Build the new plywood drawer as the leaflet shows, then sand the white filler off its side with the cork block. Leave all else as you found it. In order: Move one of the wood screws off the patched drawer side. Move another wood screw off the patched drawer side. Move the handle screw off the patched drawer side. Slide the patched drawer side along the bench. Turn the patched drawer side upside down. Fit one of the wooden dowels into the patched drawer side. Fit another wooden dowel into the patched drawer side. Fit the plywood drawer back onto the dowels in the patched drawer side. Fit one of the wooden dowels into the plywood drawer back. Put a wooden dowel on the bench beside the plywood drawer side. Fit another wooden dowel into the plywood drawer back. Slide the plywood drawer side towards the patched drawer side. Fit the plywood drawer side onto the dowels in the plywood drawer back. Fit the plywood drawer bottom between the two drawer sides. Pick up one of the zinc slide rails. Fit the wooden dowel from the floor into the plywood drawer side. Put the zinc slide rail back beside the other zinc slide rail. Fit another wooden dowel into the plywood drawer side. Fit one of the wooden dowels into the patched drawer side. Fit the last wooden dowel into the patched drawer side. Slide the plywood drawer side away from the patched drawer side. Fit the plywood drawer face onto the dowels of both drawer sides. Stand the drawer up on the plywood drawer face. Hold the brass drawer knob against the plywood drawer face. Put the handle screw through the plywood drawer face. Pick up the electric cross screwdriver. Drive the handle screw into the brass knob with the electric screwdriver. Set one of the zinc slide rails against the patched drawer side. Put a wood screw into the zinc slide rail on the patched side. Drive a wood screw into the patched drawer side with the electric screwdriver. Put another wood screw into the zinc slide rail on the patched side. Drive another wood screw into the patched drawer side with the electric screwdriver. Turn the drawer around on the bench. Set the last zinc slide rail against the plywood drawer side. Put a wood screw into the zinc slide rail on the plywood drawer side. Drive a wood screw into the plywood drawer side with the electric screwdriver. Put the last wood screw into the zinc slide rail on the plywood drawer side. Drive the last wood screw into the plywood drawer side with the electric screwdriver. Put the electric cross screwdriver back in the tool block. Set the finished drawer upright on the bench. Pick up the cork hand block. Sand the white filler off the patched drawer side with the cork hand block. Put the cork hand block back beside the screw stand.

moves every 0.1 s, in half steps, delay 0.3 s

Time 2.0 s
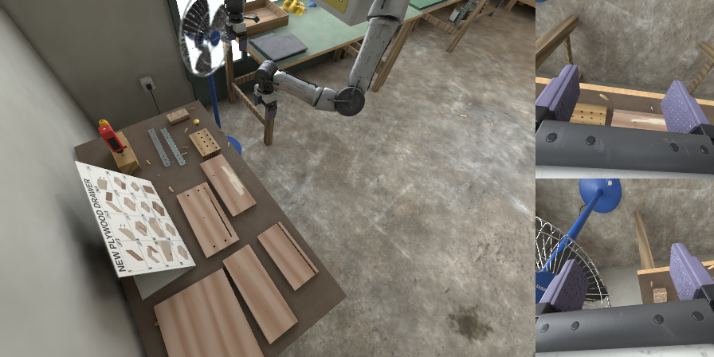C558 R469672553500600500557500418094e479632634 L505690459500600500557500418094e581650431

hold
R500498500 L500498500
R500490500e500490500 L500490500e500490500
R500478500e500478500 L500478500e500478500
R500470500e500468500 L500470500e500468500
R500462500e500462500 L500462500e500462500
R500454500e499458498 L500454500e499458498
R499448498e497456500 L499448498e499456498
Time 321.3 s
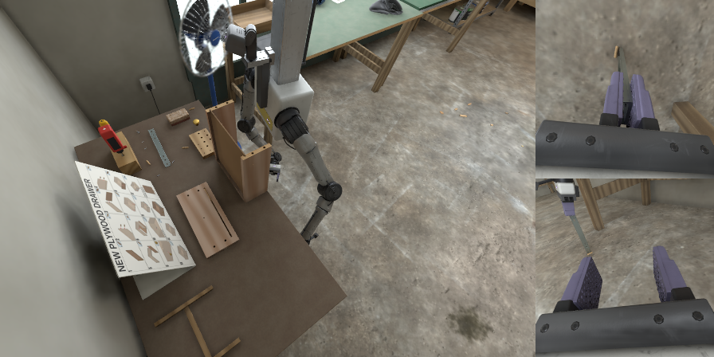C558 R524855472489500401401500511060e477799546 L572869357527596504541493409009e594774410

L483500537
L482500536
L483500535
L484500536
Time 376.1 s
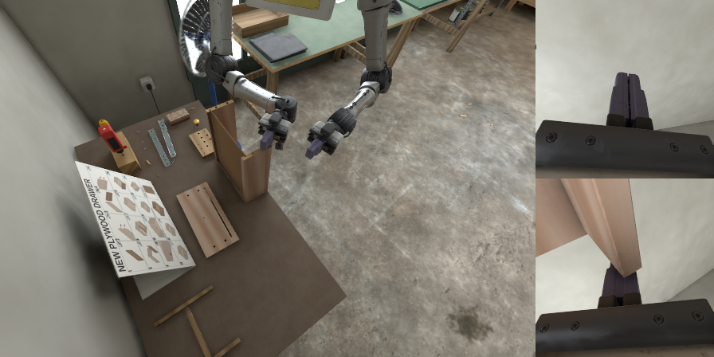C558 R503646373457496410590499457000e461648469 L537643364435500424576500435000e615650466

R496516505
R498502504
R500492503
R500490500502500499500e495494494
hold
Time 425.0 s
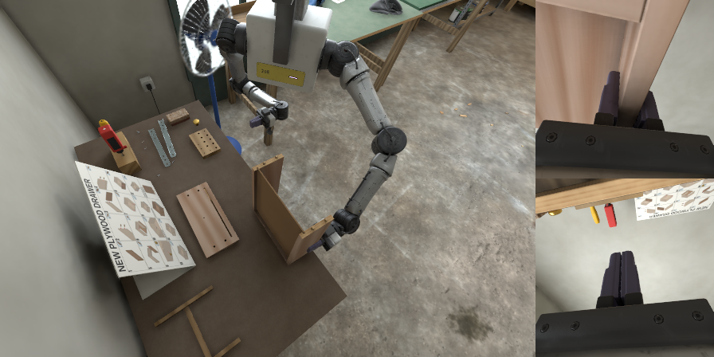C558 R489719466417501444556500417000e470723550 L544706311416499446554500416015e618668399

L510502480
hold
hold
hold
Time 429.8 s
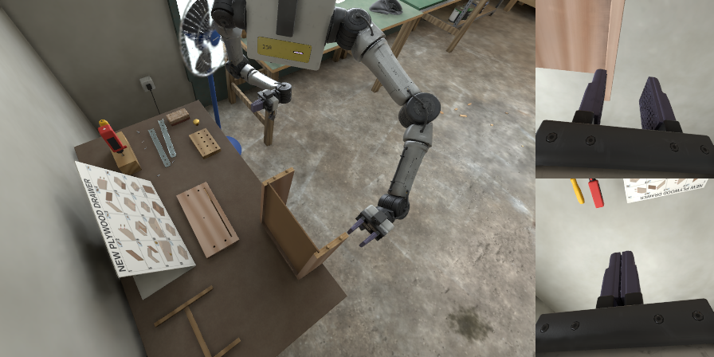C558 R492691463422500438562500422000e468696547 L580679313422500438562500422040e634637410

B500500557
B500500544
B500500528
hold
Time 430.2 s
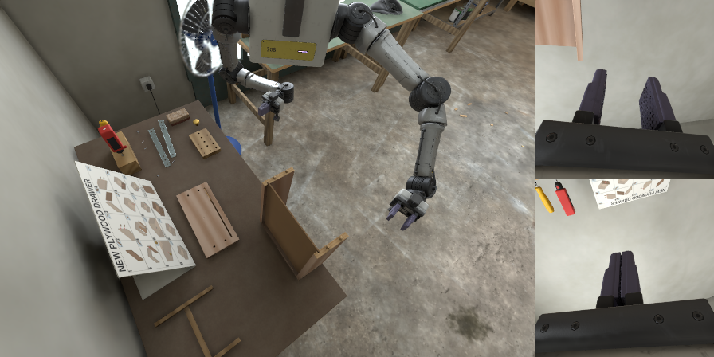C558 R500691457435501424576500435000e461696535 L616679328435500424576500435040e650637433

hold
R498500497501500502540 B500500500
R491502484510500510540
R484506467519498523540
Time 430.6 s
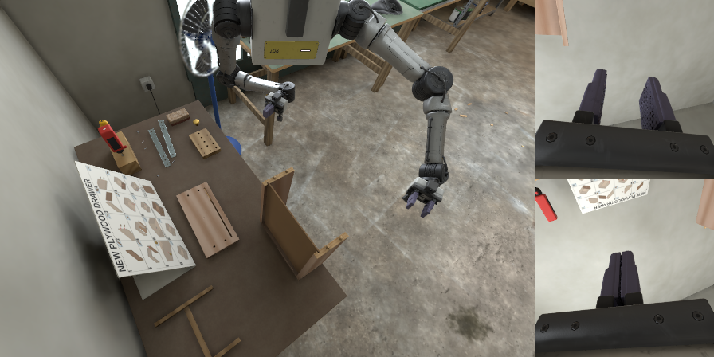C558 R505691455442501418582500442000e458696528 L632679337442500418582500442040e657637445

R474510447530496538540
R465512432540496548540
R460512425545496551540 L500500500
R460514425547496550540
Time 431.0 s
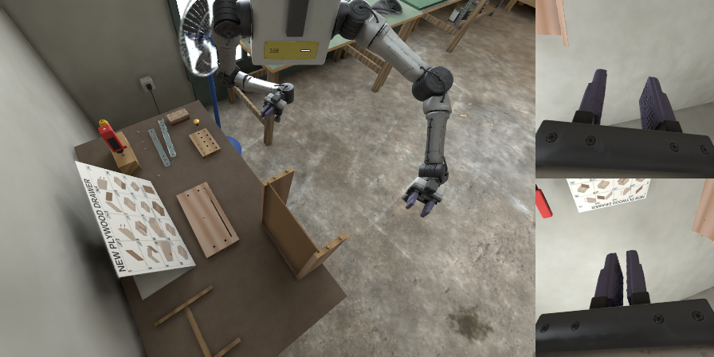C558 R503692452443502418581511443013e457696528 L632679337442500418582500442040e656637445

R460514425548498549540
R460516425549498551540e496514458
R459516424549498551532
R456516420550498548500
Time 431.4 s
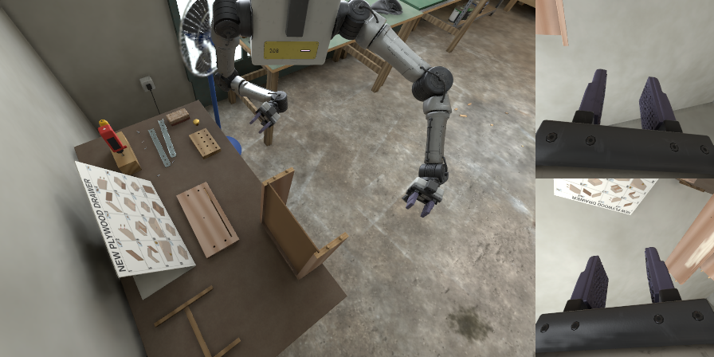C558 R495695436443507418570556456049e456698523 L632679337442500418582500442040e657637445

R456516420553498545500
R456516420555498544500
R455516419555498541500e501514427
R452516418557498540500e498512420
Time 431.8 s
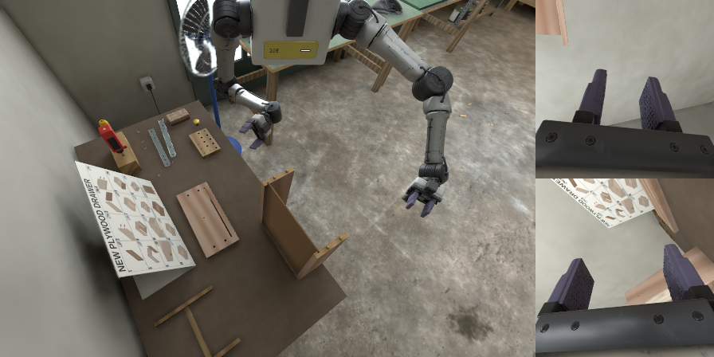C558 R486698420440515421543589484085e456701513 L632679337442500418582500442040e657637445

R451516417557498537500e497508415
R453518416559496533500e497502411
R452518414560494528500
R450518412559494523500
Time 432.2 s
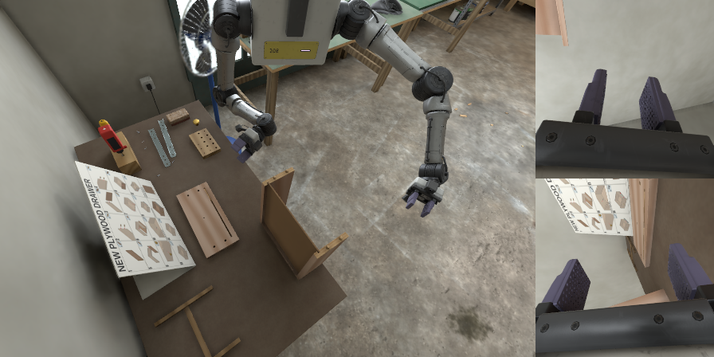C558 R476702402435526429513596523090e456704498 L632679337442500418582500442040e657637445

R452518414559492519500
R453518416558490515500
R453518416557486510500
R453518413555484504500
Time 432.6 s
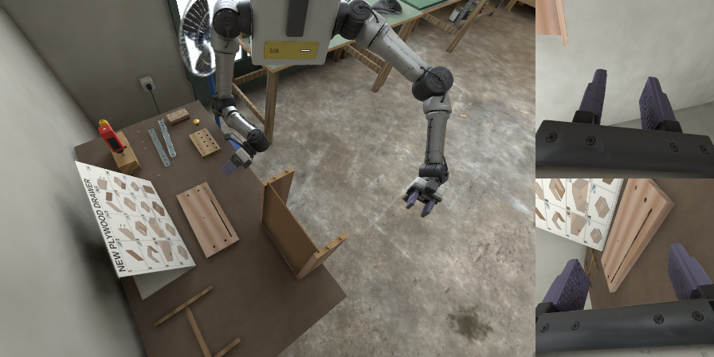C558 R465706383429540441492578562090e455704478 L632679337442500418582500442040e657637445

R453518413552482499500
R456518413551478495500
R456518413547474490500
R456518413542472486500
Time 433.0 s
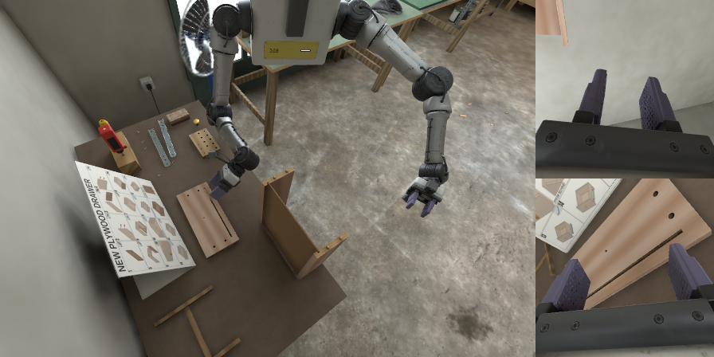C558 R455710365430556455480544587090e453699458 L632679337442500418582500442040e657637445

R456518413537470483500
R460518415533468481500
R469514431524472482500
R478510449517478485500
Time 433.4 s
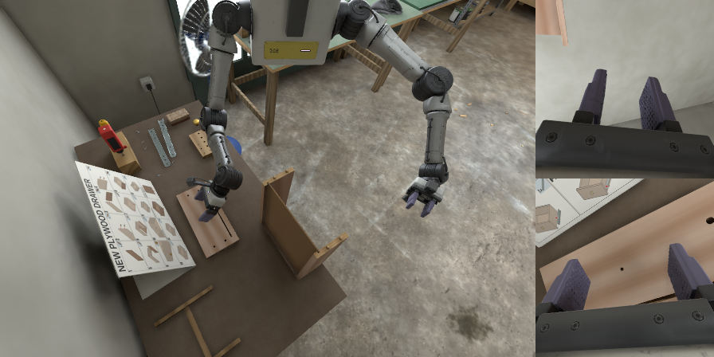C558 R446714346441574467465513593090e450689439 L632679337442500418582500442040e657637445

R488508474
R497504492502496499500
hold
hold
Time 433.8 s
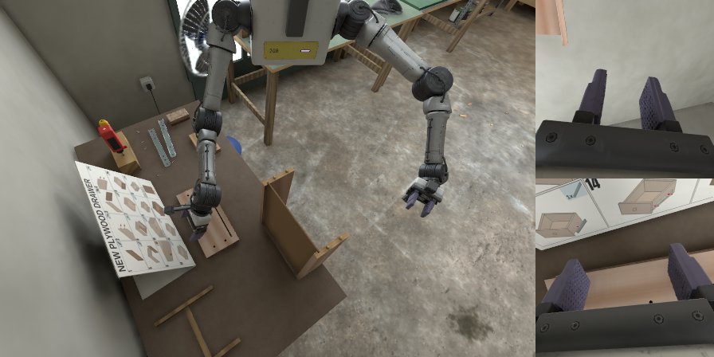C558 R439717332455585473449501586090e449677424 L632679337442500418582500442040e657637445

R491518494500500500500
R483534490
R485536489
R492528496
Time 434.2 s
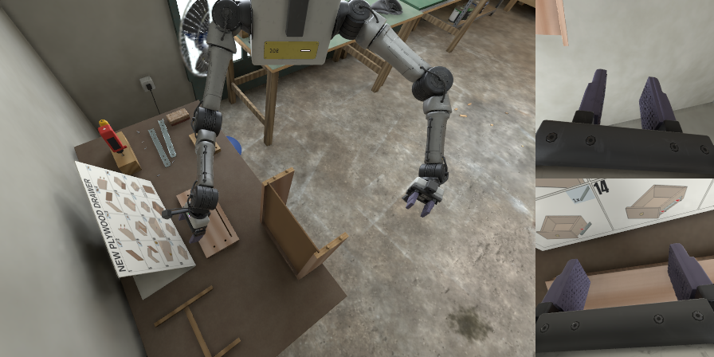C558 R438718330458587473446500584090e449676423 L632679337442500418582500442040e657637445

R507516512
R521508532
R533504548500498500500
R541506556
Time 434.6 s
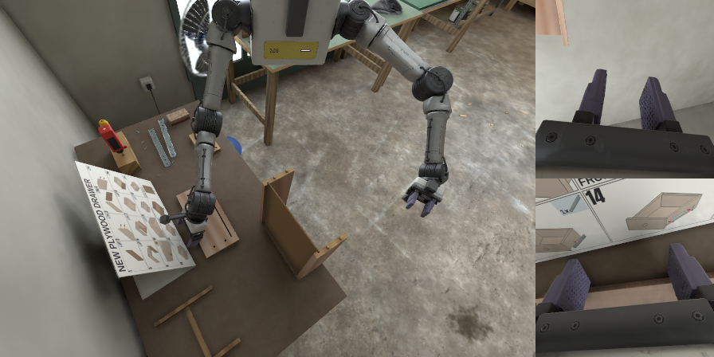C558 R435725328458587473446500584090e450674421 L632679337442500418582500442040e657637445

R546506563
R548506562
R546508563
R546508563
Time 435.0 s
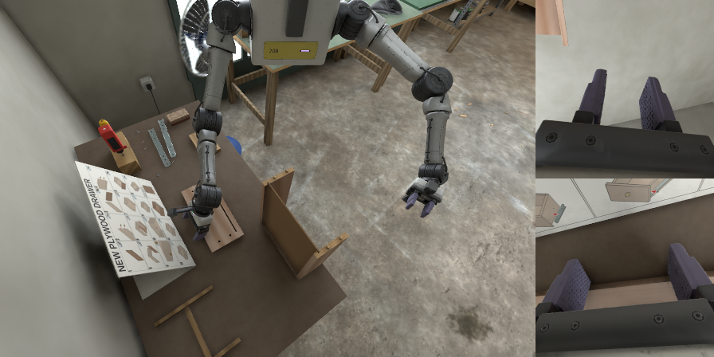C558 R440725336458586472445500584090e448681430 L632679337442500418582500442040e656637445

R546510563502498499500e511534549
R548508562
R549508563
R547508564
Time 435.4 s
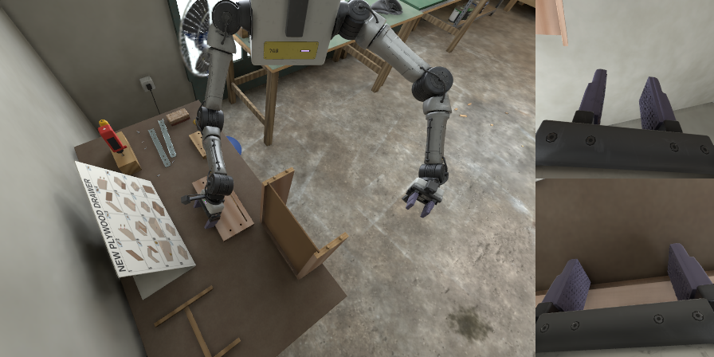C558 R449724348457586472445501584090e448689440 L632679337442500418582500442040e657637445

R546508563
R546508563
R548506562503498498500
R548508562
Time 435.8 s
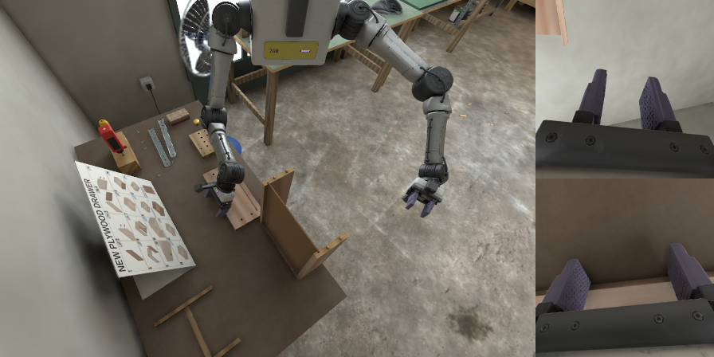C558 R458725360458586471445501583090e450695449 L632679337442500418582500442040e657637445

R545508561503498500500
R543508558
R536506548
R528506539
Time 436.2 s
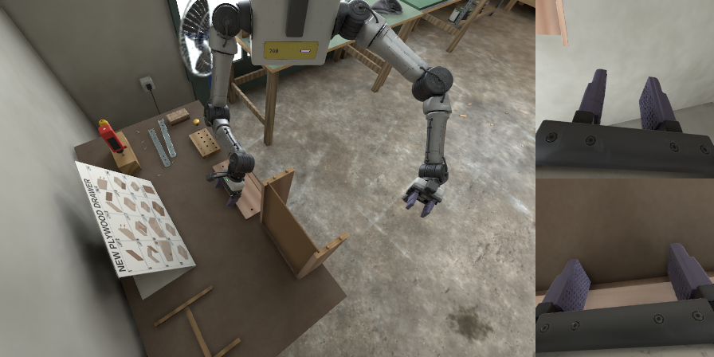C558 R467725371459586471444501583090e452698458 L632679337442500418582500442040e657637445

R518506524
R508506511
hold
hold
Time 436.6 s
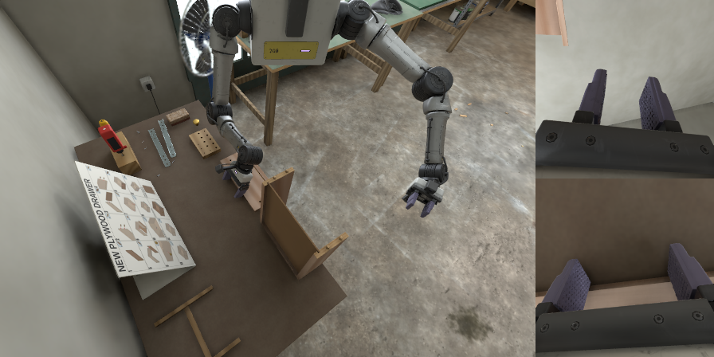C558 R473725380458586471444500583090e453701464 L632679337442500418582500442040e657637445

R508492507
R513478511500500500460e512502503
R527462517492508503500e524504505
R541456525483520507500
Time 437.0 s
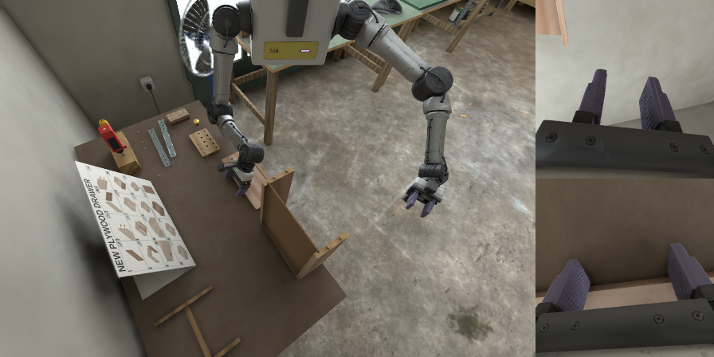C558 R474725381458586472444500583090e454701464 L632679337442500418582500442040e657637445

R560464538468532514500e564514530
R576474549454540519500e604518560
R587478558444540519500e624512585
R589476556439536515500e607502585
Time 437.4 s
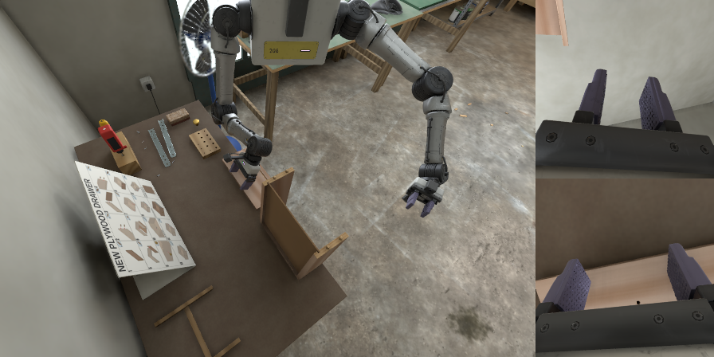C558 R481717386452582468452506587084e458702465 L632679337442500418582500442040e657637445

R586476553433528510500e570496568
R582478551429520505500e536498553
R563492553427512499500
R540510555426504494500
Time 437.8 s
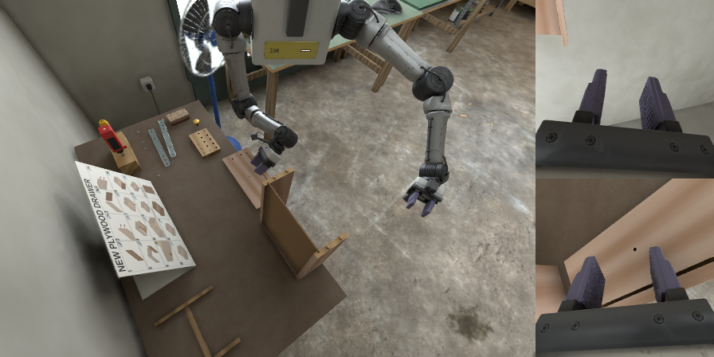C558 R497712396435563457473534590053e481704481 L633679337442500418582500442040e657637445

R504534559429496488500
R475554558431488481500
R463562557433482477500
R463558554438480473500e404496528
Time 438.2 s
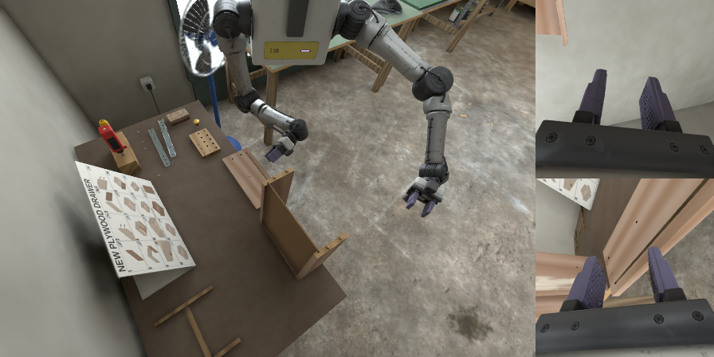C558 R511711409431531435482580557050e483704492 L633679337442500418582500442040e657637445

R473546545449480475500
R482532530466484480500
R492518516482492489500
hold
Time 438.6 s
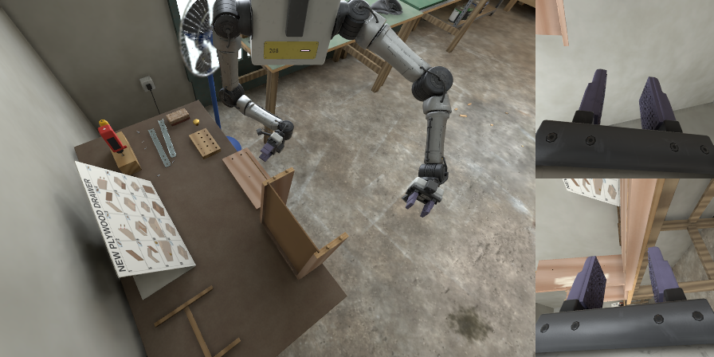C558 R504723421444506417494599512050e464704501 L632679337442500418582500442040e657637445

hold
hold
hold
hold
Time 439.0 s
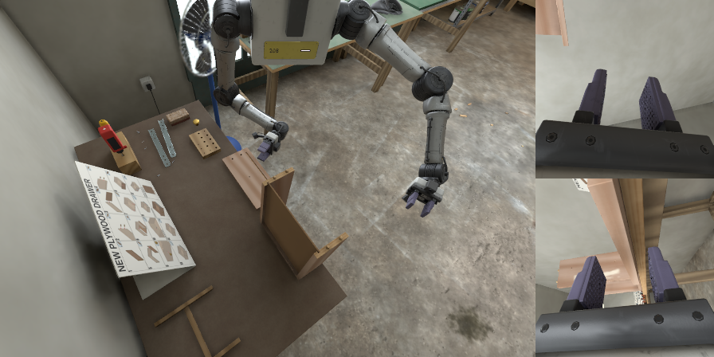C558 R502727424449500414500600499050e457704502 L632679337442500418582500442040e657637445

R498498487
R493498473
R486496461501502502500
R481498457
R479498458
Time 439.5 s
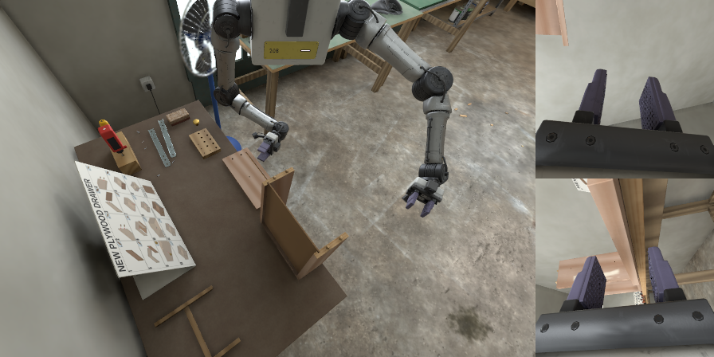C558 R502726424449500414500600500050e457704502 L632679337442500418582500442040e657637445

R477500462
R478500464
R480500465
R488500477
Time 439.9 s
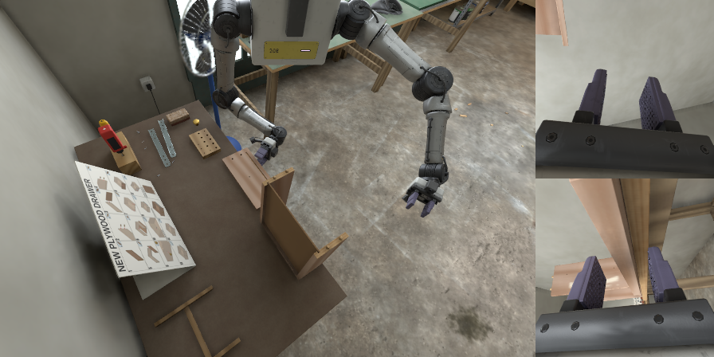C558 R498726415448500415500600500050e456704497 L632679337442500418582500442040e657637445

hold
hold
R500500503500500500460
R498500501500500500460
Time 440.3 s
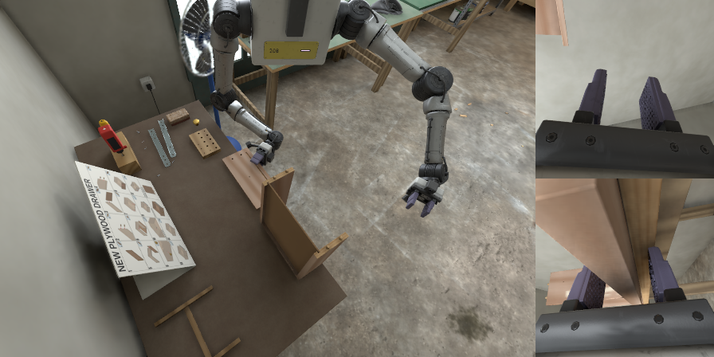C558 R494726408448500415500600500050e454704493 L632679337442500418582500442040e657637445

R500500500500500500460
R500500500500500500460
R500500500500500500462
R500500500
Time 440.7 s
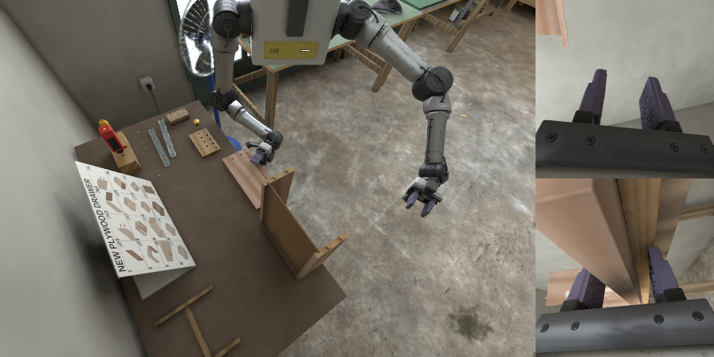C558 R494726408448500415500600500047e454704493 L632679337442500418582500442040e657637445

hold
hold
hold
hold
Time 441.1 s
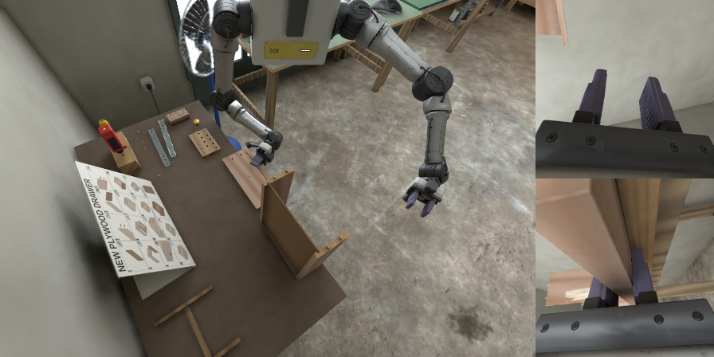C558 R494726408448500415500600500018e454704493 L632679337442500418582500442040e657637445

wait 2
R500496500 L500496500
R500484500e496486498 L500486500e500486500
R500468500e498468497 L500470500e499470498
R500454497e498456497 L500456500e500456500
R500444497e497456500 L499448498e504452502
R500444500496500501500e496458501 L502450499e504454502
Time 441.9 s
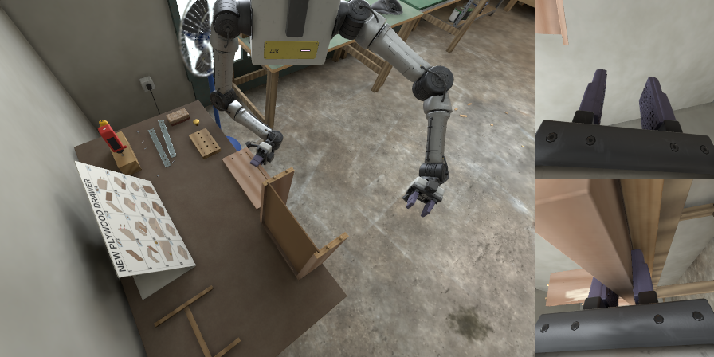C558 R494725408448501415500600501018e454703493 L632678337442500418582500442040e657636445

R500452500e498460501 L500456500e500458500
R500460500e500460500 L498462501e499460498
R500458500e500460500 L499460498e500460500
R500460500e499460498 L499460498e499462498
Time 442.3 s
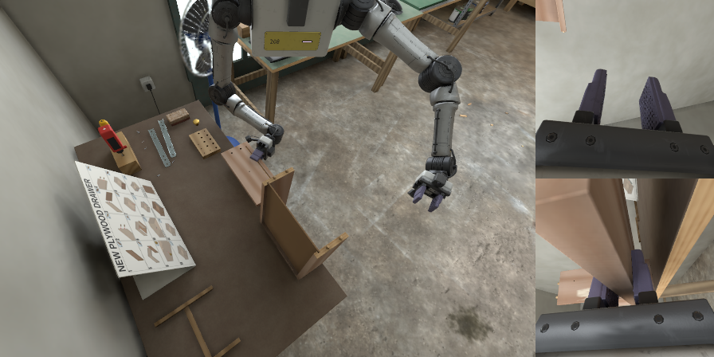C558 R494714408448501415500600501018e453694493 L633667337442500418582500442040e657626445

R499458498e499458498 L499460498e500460500
R500458497e500458500 L500460500e500460500
R500462497e502458499 L500466500e497462500
R500476500e502464499 L500478500e495472496
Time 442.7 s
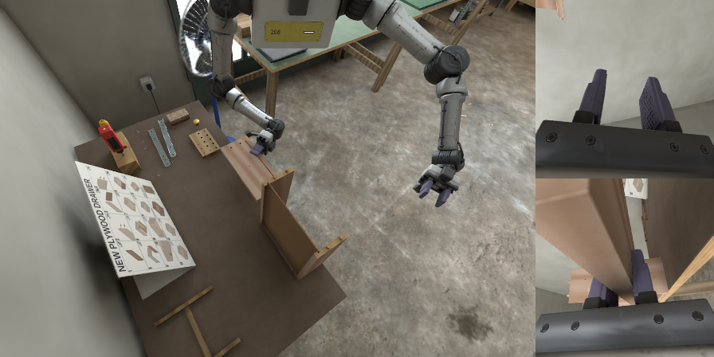C558 R494706408448500415500600501018e454685493 L632659337442500418582500442040e657618445

Re500482497
hold
hold
hold
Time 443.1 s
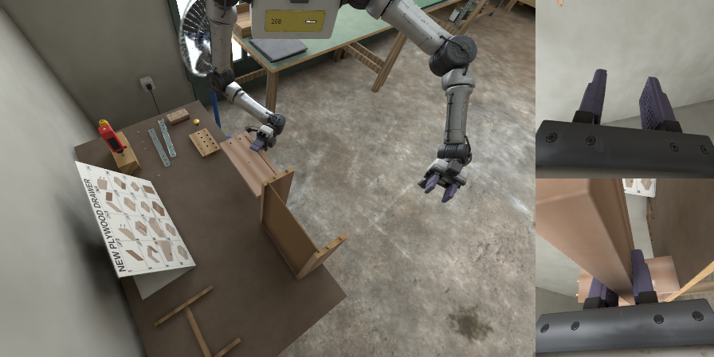C558 R494699408448500415500600501018e454677493 L632652337442500418582500442040e657610445

hold
R512484503488500514500 L482492506513500501510
R528468507477500529500 L461486514526498501500
R548450512467498546500 L439478525541496502500
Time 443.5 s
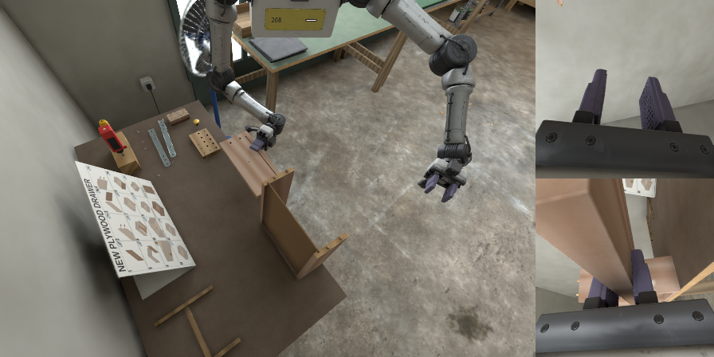C558 R494699408448500415500600501018e454676493 L632652337442500418582500442040e656610445

R561440515459498560500 L422476532554494503500
R566436519455500563500 L413472537558492502500
R566436519453500564500 L411472538558490502500
R569436519453500564500 L414472538557486500500
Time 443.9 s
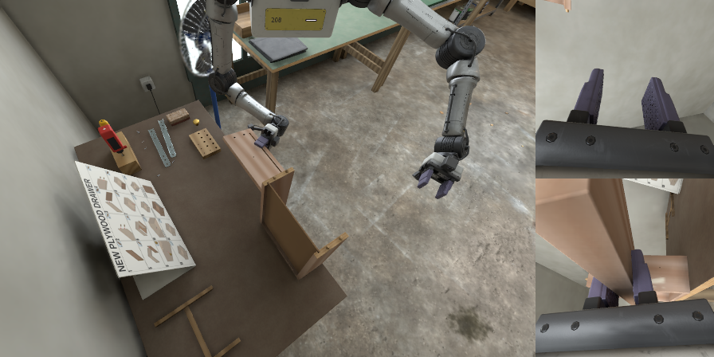C558 R500693410451478416480597486018e457677490 L625649340444514419583511445050e661603448

R568438515454500566500 L411470538557484500500
R562444489456500565500 L414470538556480499500
R553450461455500563500 L417470539555476494500e420366445
R550454443457500559500 L418470538554474493500e422396455
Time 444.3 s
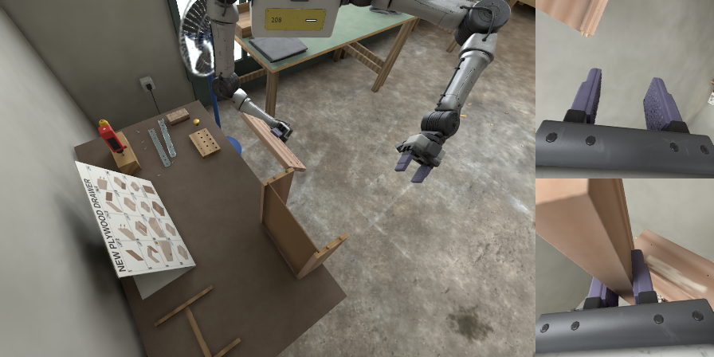C558 R515680415473433431440567458018e461677481 L606643348449546427586533461050e662582446

R549456439463500552500 L414470538554474493500e436436463
R549456434476500532500 L412470542553472491500e451474467
R547454426489500513500 L413468544551470488500e453496463
R549452422 L416466542547468486500e444500457
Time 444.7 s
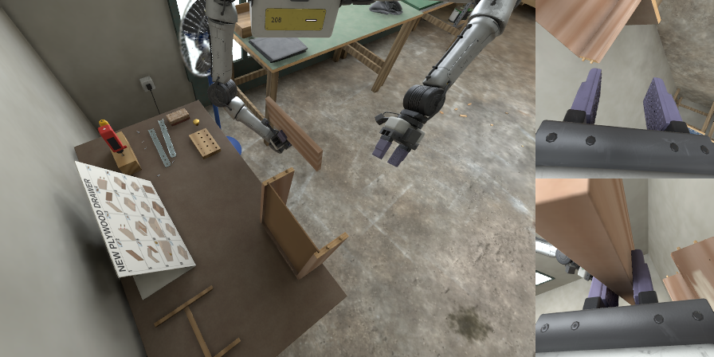C558 R527669409511410457420517443018e459674465 L588637357462574444591541492050e648557435

R549452424 L415466540545466484500e427486454
R537460438 L414466541544464482500e407472454
R526470454 L418466540540466480500e399466460
R512484476 L433472534533472484500
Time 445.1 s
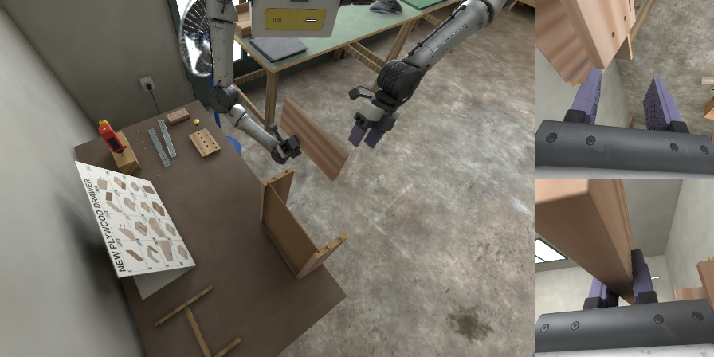C558 R538660394525409467419498442018e464670451 L570630366479593469592530526050e637553428

R504492492 L452480526525480487500
L475488513514490492500
L490496503503496498500
hold
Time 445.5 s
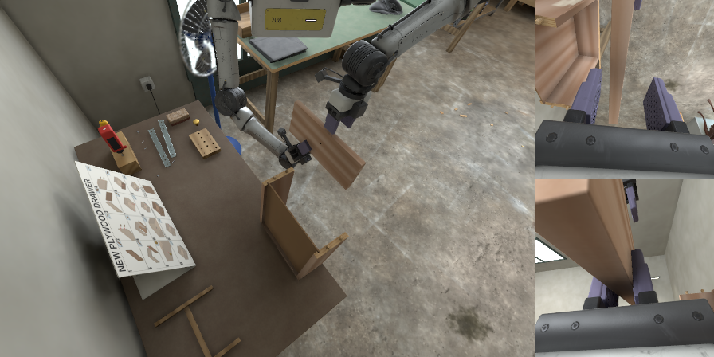C558 R544655385525409467418498442018e471666445 L553623374497600494584506553050e618547420

L502500499
hold
hold
R502498499500500497500
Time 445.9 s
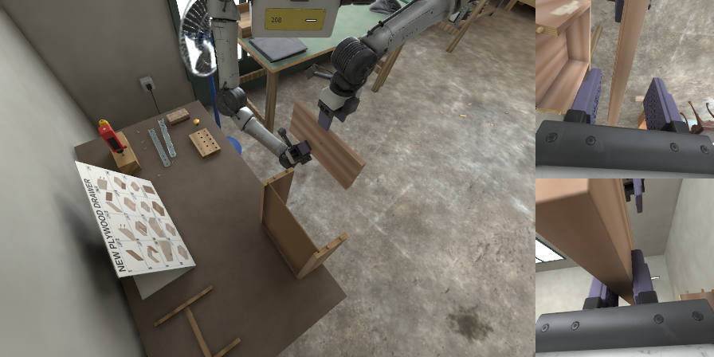C558 R544655385525409467418499442018e471666445 L550622376500600500582500558050e613546418

L502500496
hold
R499496498
hold
hold
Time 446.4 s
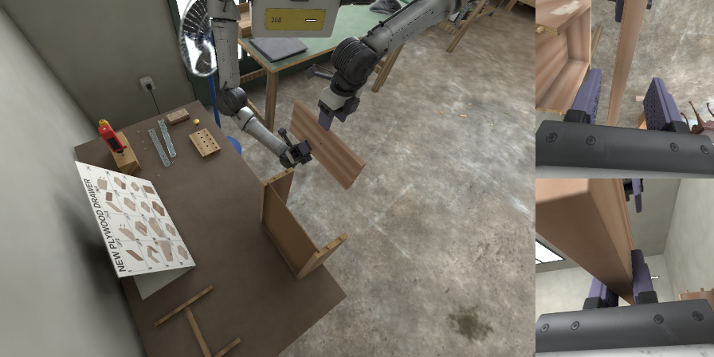C558 R544655385524409466418500442018e471667445 L550622376500600500582500558050e614546418

L499512498
L499528498503500500500
L496542498
L496548498
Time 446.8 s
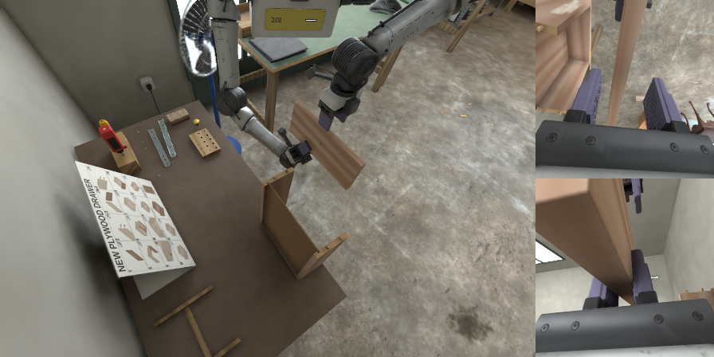C558 R544655385524409466418500442018e471667445 L550622376500600500582500558050e614547418

L497548500e489520488
L500546500
L502546499
L502544499
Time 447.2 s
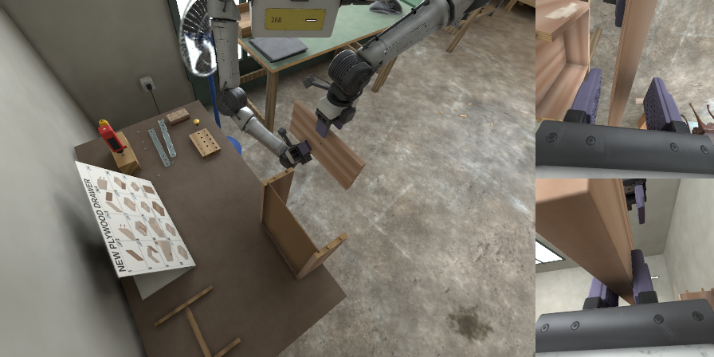C558 R544655385524409466418500442018e471667445 L550630375500600501582500558050e613551416

L500526500
hold
hold
L502498499500500500460
